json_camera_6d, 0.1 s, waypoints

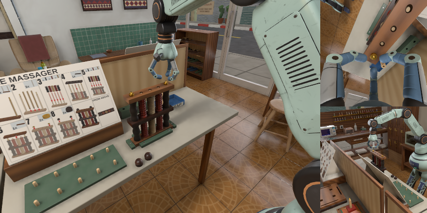R 23 -119 696, 2 84 54, -63 -41 66, 32, tips 0 -25 132, 20 11 131, -20 12 131. Base. Camera 1360, -2 -85 -53
{"arm": {"position": [0.023, -0.119, 0.696], "rotation": [-0.777, 0.349, -0.524, -0.630, -0.409, 0.661], "gripper": 0.032, "thumb": [0.000, -0.025, 0.132], "index": [0.020, 0.011, 0.131], "middle": [-0.020, 0.012, 0.131]}, "base": [0.000, 0.000, 0.000]}

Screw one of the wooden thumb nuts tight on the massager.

{"arm": {"position": [0.023, -0.123, 0.686], "rotation": [-0.714, 0.390, -0.581, -0.700, -0.369, 0.612], "gripper": 0.036, "thumb": [0.000, -0.026, 0.132], "index": [0.022, 0.013, 0.132], "middle": [-0.023, 0.013, 0.132]}, "base": [0.000, 0.000, 0.000]}
